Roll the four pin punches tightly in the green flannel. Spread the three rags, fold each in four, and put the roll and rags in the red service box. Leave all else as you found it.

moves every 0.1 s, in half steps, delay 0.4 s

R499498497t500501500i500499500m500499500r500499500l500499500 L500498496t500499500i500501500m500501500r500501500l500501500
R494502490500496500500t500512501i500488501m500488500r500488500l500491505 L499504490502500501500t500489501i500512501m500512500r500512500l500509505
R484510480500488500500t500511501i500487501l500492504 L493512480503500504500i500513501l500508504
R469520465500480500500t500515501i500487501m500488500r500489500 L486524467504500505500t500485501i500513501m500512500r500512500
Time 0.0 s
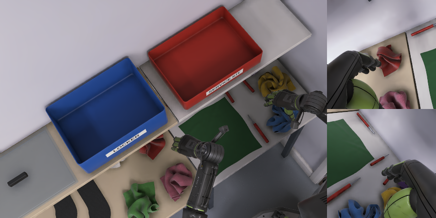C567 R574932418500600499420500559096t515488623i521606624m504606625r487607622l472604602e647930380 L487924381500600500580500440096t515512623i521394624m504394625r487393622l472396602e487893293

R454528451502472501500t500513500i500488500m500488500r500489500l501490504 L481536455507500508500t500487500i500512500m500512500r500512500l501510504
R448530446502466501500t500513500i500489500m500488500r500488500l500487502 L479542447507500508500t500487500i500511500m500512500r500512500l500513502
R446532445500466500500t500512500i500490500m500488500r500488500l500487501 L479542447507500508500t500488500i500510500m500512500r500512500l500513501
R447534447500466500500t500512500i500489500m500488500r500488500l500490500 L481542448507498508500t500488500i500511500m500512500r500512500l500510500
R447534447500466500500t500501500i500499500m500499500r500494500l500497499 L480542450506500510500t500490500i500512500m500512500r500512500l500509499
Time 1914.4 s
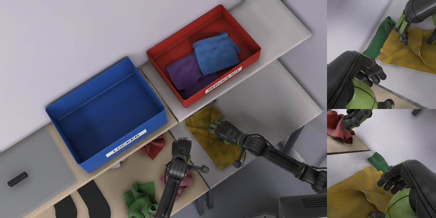C567 R511974409462588527428453551047t515516624i521578626m504578625r488578622l473580610e613946348 L481959387502599511487511401037t515479624i521428625m504427625r487427622l472425609e455906286

R495498509
R493496508
R494496506499500502500
R496498507
R495498509
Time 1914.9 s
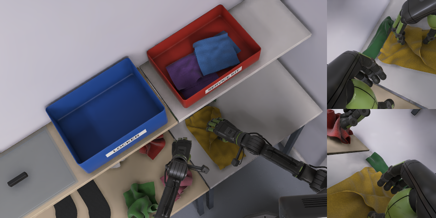C567 R509974411462588528428453551047t515516624i521578626m504578625r488578622l473580610e611946349 L481959387502599511487511401037t515479624i521428625m504427625r487427622l472425609e455906286

R495496509
R495494509
R496494507500502500500
R498492508
R501490507
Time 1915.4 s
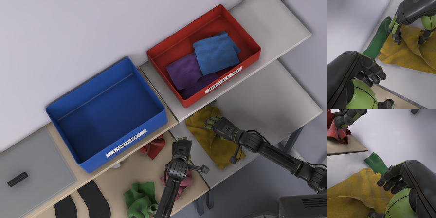C567 R507974414461588527429453551047t515516624i521578626m504578625r488578622l473580610e609945351 L481959387502599511487511401037t515479624i521428625m504427625r487427622l472425609e455906286

R501490507
R501490507
R502492505
R501494503
hold
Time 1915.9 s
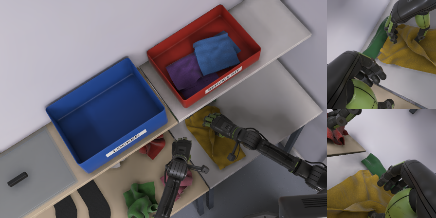C567 R506973416462588528429453552047t515516624i521578626m504578625r488578622l473580610e608944353 L481959387502599511487511401037t515479624i521428625m504427625r487427622l472425609e455906286

hold
hold
R502494492
R502490488
R502488480
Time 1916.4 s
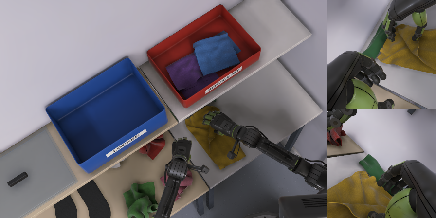C567 R506972418462588528429453552047t515516624i521578626m504578625r488578622l473580610e607944354 L481959387502599511487511401037t515479624i521428625m504427625r487427622l472425609e455906286

R500486475e506502494
R500490470501502498500e503504490
R502494471501506498500e500506479
R502498471500510500500e497508473
R502502471500512500500e495508472
R501508473500512500500e493508471
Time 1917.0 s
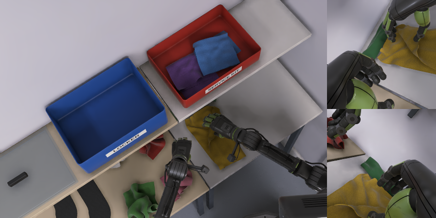C567 R506970415461588528429453552047t515516624i521578626m504578625r488578622l473580610e608945352 L481959387502599511487511401037t515479624i521428625m504427625r487427622l472425609e455906286

R499510477500510500500e494506474
R500512484e498504487
R502512492e503502499
R504508497e503500504
hold
